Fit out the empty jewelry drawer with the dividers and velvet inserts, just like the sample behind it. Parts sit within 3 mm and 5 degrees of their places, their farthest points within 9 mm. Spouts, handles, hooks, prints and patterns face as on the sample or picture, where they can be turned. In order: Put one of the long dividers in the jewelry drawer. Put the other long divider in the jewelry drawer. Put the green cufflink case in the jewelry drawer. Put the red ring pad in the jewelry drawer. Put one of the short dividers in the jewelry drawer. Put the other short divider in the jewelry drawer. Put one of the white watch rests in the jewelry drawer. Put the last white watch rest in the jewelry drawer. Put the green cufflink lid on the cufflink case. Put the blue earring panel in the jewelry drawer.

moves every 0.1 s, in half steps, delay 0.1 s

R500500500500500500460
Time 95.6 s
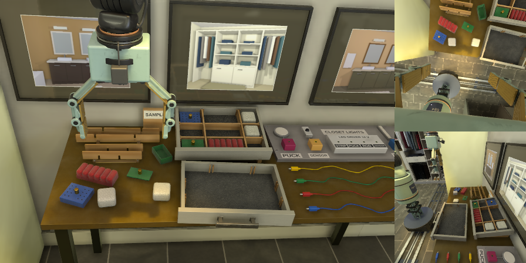C535 R467630423500600500600500510176e451463340

R497504510500496500460
R494512523500490500460
R490524543500482500460
R484534562500474500460
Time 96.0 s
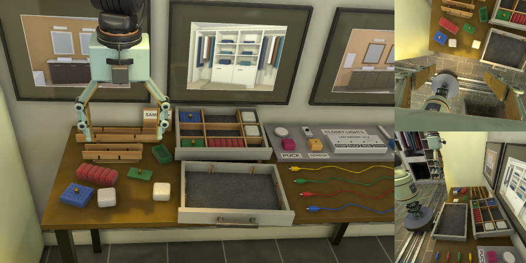C535 R466633428500600500599500517137e451465346

R481542576500468500460
R479546582502464501460
R479546584504462501460
R479544584504464499460
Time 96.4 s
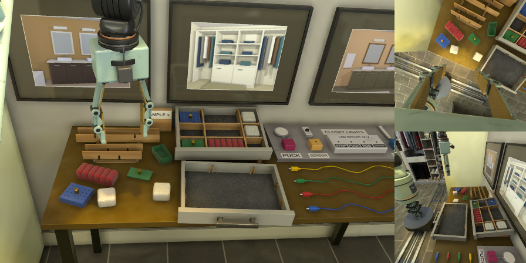C535 R462641443500600498592501539087e451472359

R478546585504464499460
R476546585504464501460
R479546584504464501471
R479546584504462501500
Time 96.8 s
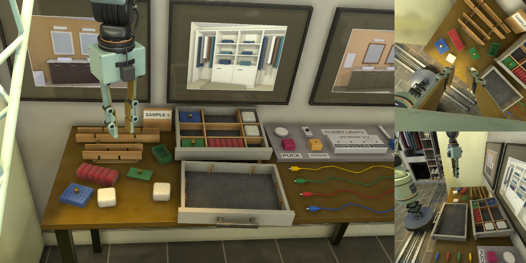C535 R457651462500600498578501563029e449483377

R478546585506462500500
R480546586506464500500
R479544584504464501500
R478546585504464501500
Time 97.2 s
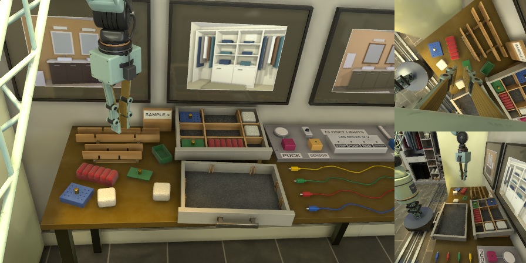C535 R453661480500600498557501582022e447496392

R478548585506464500500
R478546585506462500500
R481546584506462502500
R481548584504464501500
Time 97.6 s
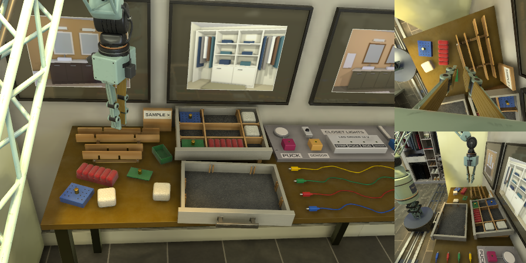C535 R448671499500600498531502595022e445512406

R480548580506466500500
R479552577506468500500
R483554570506470500500
R485558565506472500500
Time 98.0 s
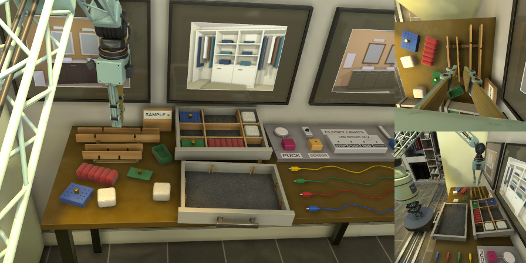C535 R444682516501600498506502600022e442529419

R488554549506478502500
R494550532504488501500
R499536516504494499500
R498522506
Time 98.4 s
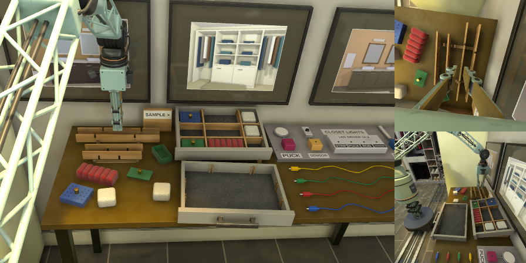C535 R442695526501600498492502600022e441546428

R500508500
hold
R500500500502500501500
hold
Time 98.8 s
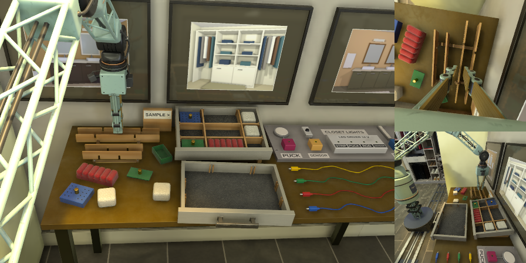C535 R442696526501600500492500600022e440546428

hold
hold
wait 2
R498516499
R496532501
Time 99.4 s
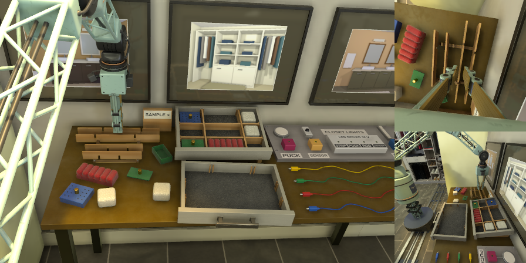C535 R442696526501600500491500600022e441545427

R497542501
R500538500
R500526500
R500516500
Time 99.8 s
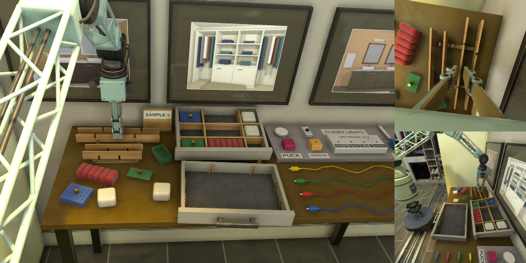C535 R441703526501600500491500600022e440550430

hold
hold
hold
R500500500500500500478
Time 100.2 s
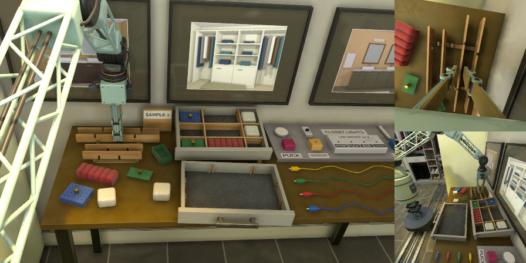C535 R441705526501600500491500600022e440551430

hold
hold
hold
hold
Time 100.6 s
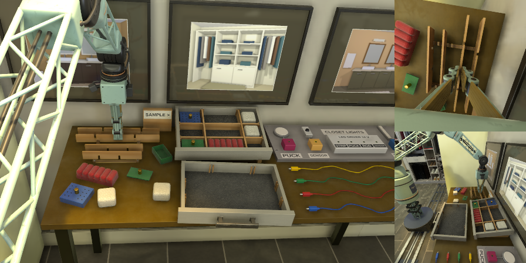C535 R441705526501600500491500600005e440551430

hold
hold
hold
R500498500
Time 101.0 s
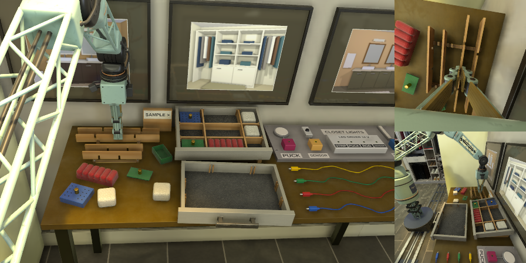C535 R441705526501600500491500600003e440552430

R500482500
R500462500
R500438500500502500500
R505422497500504500500
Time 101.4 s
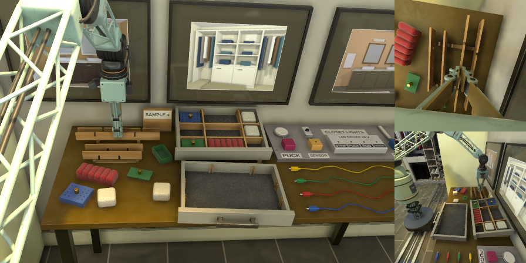C535 R441700526501600501492499600003e440546428

R520416485498516499500
R535422476497530501500
R551444466499542502500
R560464459497550501500
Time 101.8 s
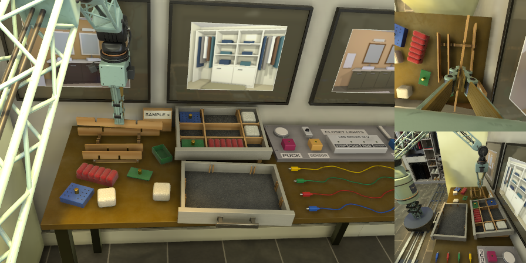C535 R445684523501600501504499600003e442536423

R563482455497556501500
R566490454496558501500
R566498454497556501500
R566500454498556499500
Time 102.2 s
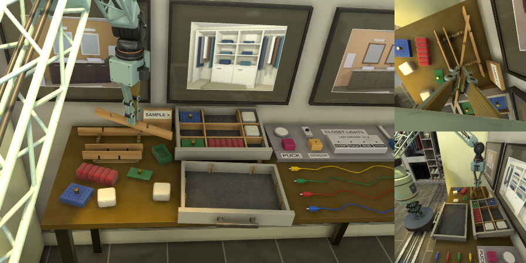C535 R459679513500600501544499590003e451526416

R566500452498558499500
R568500453496558499500
R567498455496556501500
R566500454496556501500
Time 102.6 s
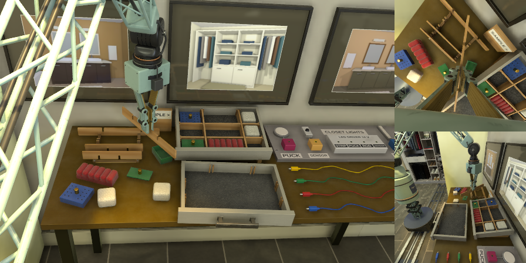C535 R473679503499600501578500562003e460520411

R566500454498556499500
R564498454498556499500
R566498452496558499500
R566500454496558499500
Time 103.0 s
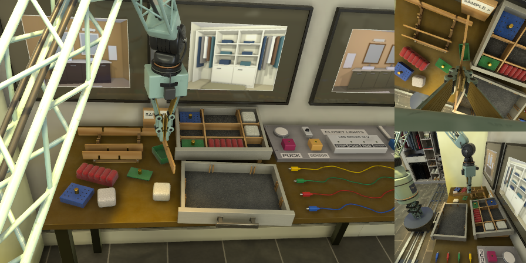C535 R488679493498600501597501523003e469516406

R566500454498556499500
R566498454498556499500
R566500454497556501500
R566500454496556501500
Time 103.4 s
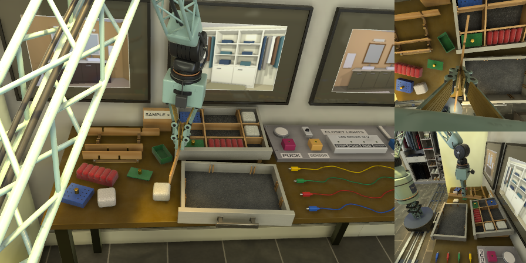C535 R502679482498600501598502479003e478512401

R566500454496556499500
R566500454496558499500
R566500452498558499500
R564500452498556499500
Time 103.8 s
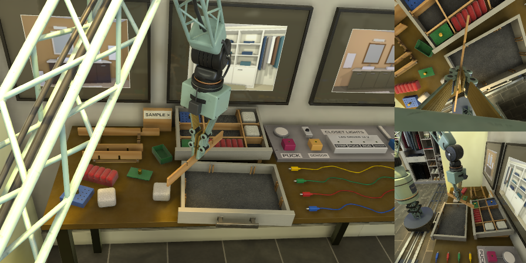C535 R517679472497600500579502438003e488510396

R564498454496556499500
R566502454496556501500
R565506456496554501500
R562514457498552499500
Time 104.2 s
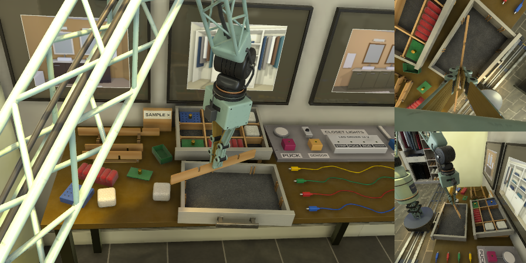C535 R531679461496600500545502411003e497508390

R555530461498550499500
R550542464496544499500
R533548477497528497500
R516544489499514497500
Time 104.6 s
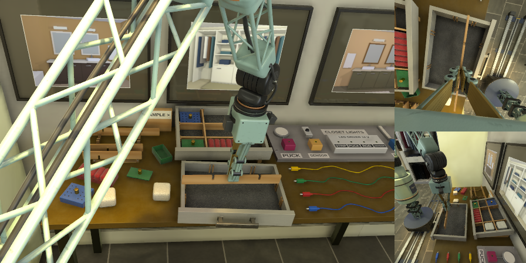C535 R543685453495600500509500400003e507511387

R504532495
R501516498
R500504500501500498500
hold
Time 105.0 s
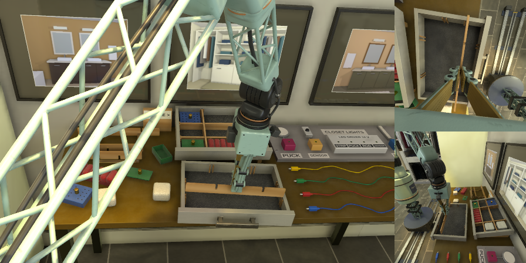C535 R546692451496600500502500400003e509515389

hold
hold
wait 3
R497504501
R496510501
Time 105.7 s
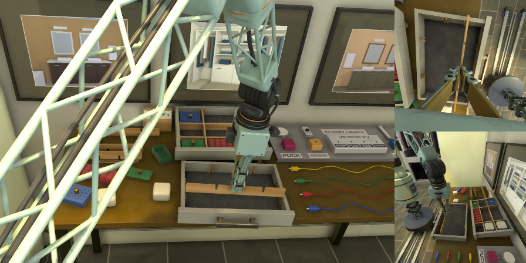C535 R546693451497600500502500400003e509515389

R497512501
R500510500
R502508501
R504506501
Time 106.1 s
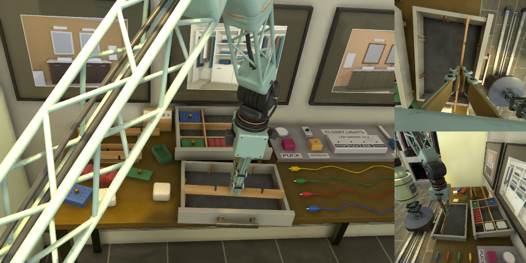C535 R545695451497600500502500400003e509517390

R504504501
R503502499
R500506500501500496500
R500508500502500494500
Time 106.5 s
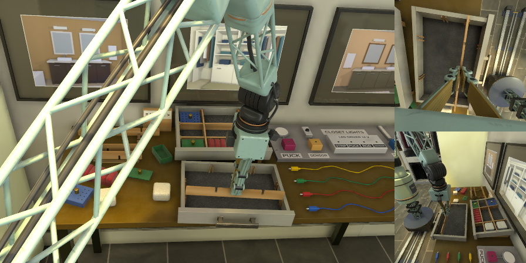C535 R546696451497600500502500400003e510518391

R499506502
R500502500499500497500
hold
hold
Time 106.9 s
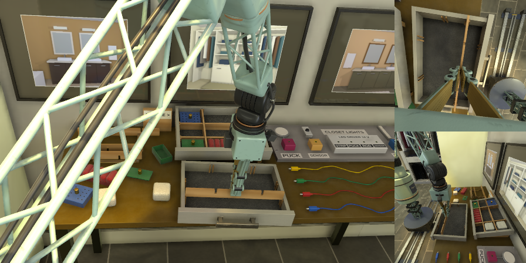C535 R546697451499600499502499400003e509518392

hold
R502500501
R504500501
hold
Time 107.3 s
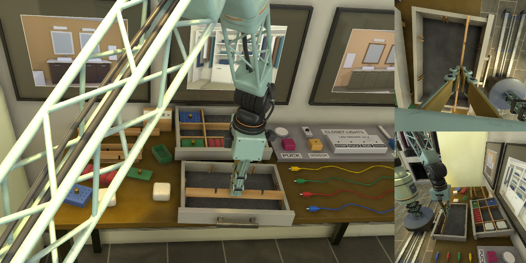C535 R546697451499600500502500400003e509518391

hold
hold
R500504500
R498508499
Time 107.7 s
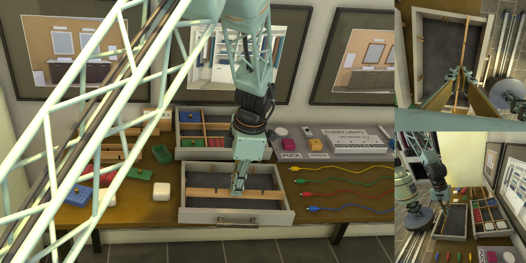C535 R546697451499600500502500400003e509518392

R498518499
R500526500
R500534500
R500536500
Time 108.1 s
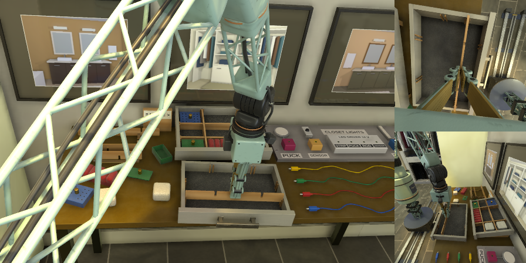C535 R546701451500600500502500400003e510521393

R498530499
R500520500
hold
hold
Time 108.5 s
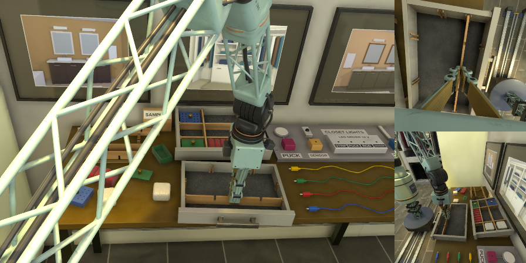C535 R546705451499600500502500400003e511523394

hold
hold
R500500500
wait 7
R500500500500500500520
hold
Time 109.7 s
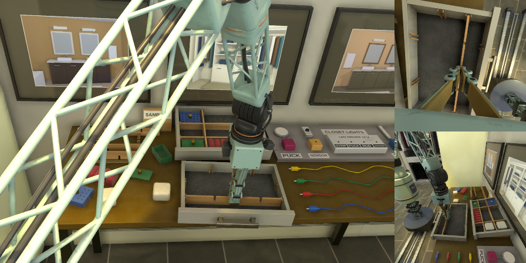C535 R546705451500600500502500400003e511523395

hold
hold
hold
hold
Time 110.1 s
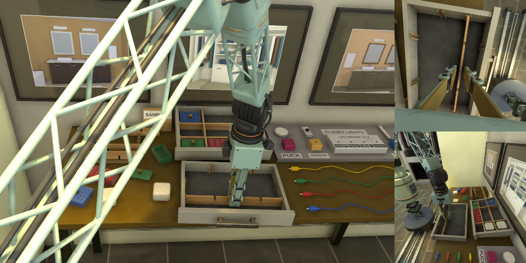C535 R546705451500600500502500400026e511523395

R500496500
R500482500
R497464501
R491442508
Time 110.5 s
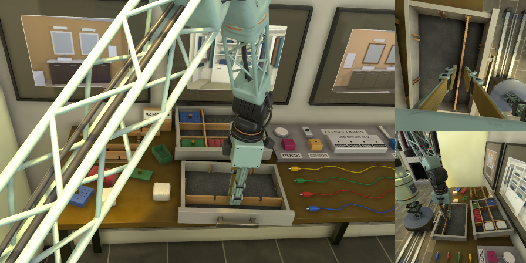C535 R545701451500600500502500400026e510520393

R478434516
R455446536
R432468553499498502500
R419488566
